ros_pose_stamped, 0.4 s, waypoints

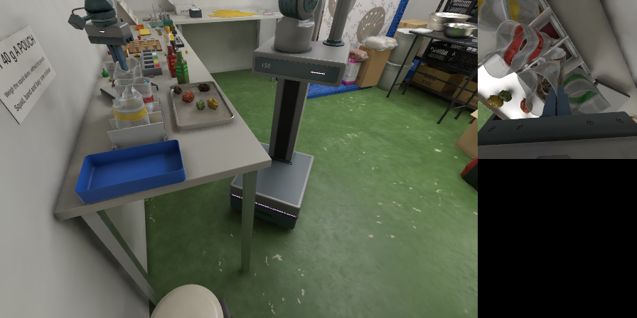R 531 -425 1000, -7 -2 -100, 22 -98 0, 1. Base. Camera 1029 191 1236, -69 -30 -66, -40 92 0
pose: {position: {x: 0.5313, y: -0.4252, z: 1.0004}, orientation: {x: 0.993, y: 0.110, z: -0.036, w: 0.004}}
gripper: {position: 0.0007}
base: {forward: 0.0000, left: 0.0000, turn_left: 0.000}

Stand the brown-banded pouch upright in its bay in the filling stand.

pose: {position: {x: 0.5295, y: -0.4267, z: 1.0008}, orientation: {x: 0.999, y: -0.033, z: -0.036, w: -0.001}}
gripper: {position: 0.0031}
base: {forward: 0.0002, left: 0.0000, turn_left: 0.000}
